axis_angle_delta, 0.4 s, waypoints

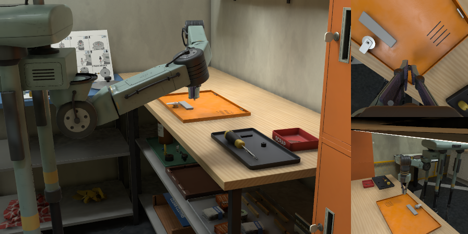R 616 434 88, 0 -1 -100, 81 -58 0, 7. Base. Camera 408 -1175 482, 8 95 -29, 100 -9 -2

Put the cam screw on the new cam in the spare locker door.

position: -4.4 10.1 -0.3; rotation: 0.02 -0.03 1.00 13.8; gripper: 0.6
base: 0.0 0.0 0.0
